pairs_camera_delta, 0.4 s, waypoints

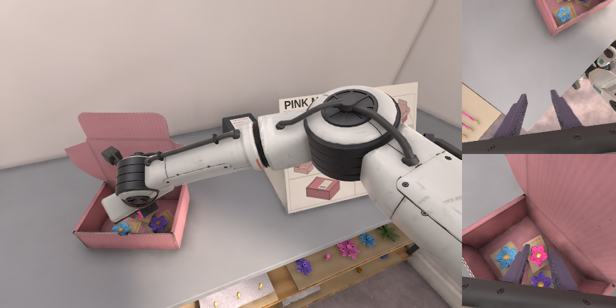R -233 141 559, -33 39 86, 76 -43 49, 41. L -463 172 297, 0 76 65, 93 23 -27, 52. Base. Camera 499, 0 -76 -65

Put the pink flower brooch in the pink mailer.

R: position x=+0 y=+3 z=+3 rotation rx=-0.3 ry=-0.1 rz=+0.1 grip=+11 | L: position x=+0 y=+0 z=+0 | base forward=+0 left=+0 turn_left=+0.0
